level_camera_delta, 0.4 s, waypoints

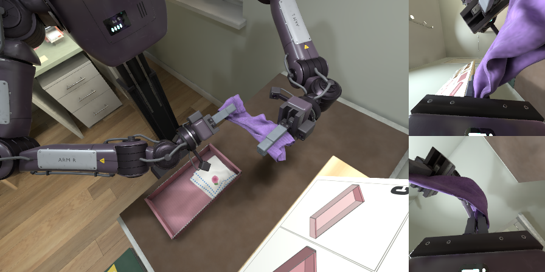R 13 407 335, 80 0 60, -36 80 48, 4. L 78 383 197, -76 0 -65, 7 100 -7, 4. Base. Camera 736, -12 84 53, 99 14 0

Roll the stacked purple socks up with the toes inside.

R501513496515501511496 L489474518479501482496 B500500500
